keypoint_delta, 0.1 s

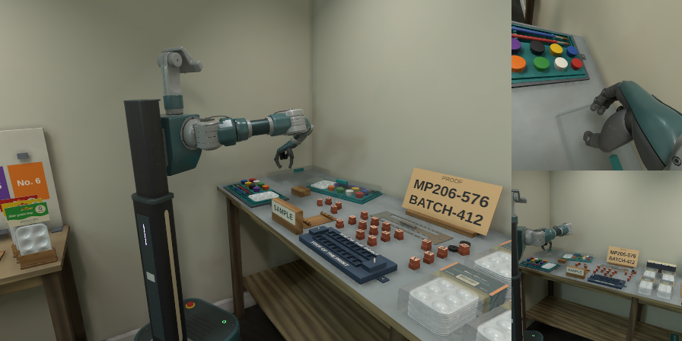R 134 396 1595, 0 100 -1, -93 0 36, 36, tips 15 19 124, 23 69 125, 6 71 125, -10 40 66, -22 39 59. Base. Camera 488, -1 25 97, 100 4 0

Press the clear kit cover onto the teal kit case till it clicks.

R537500527488501492515501516t500504500i501499500m500498500r500500501l500500500 B500500500
